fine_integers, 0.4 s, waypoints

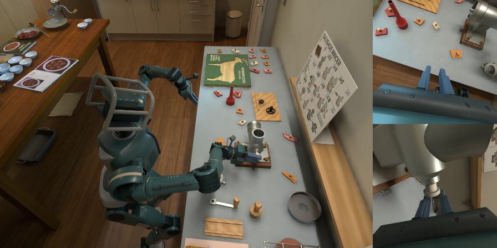R 632 -93 140, 94 -23 -26, 25 -6 97, 23. L 388 291 230, 49 -7 -87, -13 -99 0, 21. Base. Camera 246 -717 1118, 5 68 -73, 99 -13 -5
63210,-9332,14026,15263,11934,9169,2305,38829,29085,23007,29958,-1942,7979,2140,0,0,0

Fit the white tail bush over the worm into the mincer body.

63825,-6816,14051,15314,11954,9173,2302,38829,29095,23002,29957,-1940,7979,2140,0,13,0
